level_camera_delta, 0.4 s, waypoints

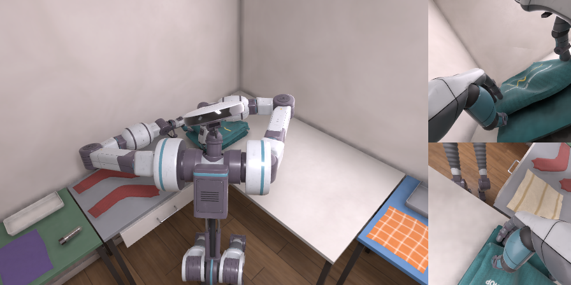R -68 1215 1367, 44 81 40, -59 59 -54, 39, tips 21 28 153, 30 87 155, 5 87 155. L -199 1215 1536, 43 81 40, -60 59 -54, 38, tips 21 -29 153, 30 -87 155, 6 -88 155. Base. Camera 1292, -3 66 75, 100 5 0

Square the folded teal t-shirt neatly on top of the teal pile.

R502503501500500500497t500502500i500498500m500497500 L501503501500500500497t500499501i500503500m500502500 B500500500
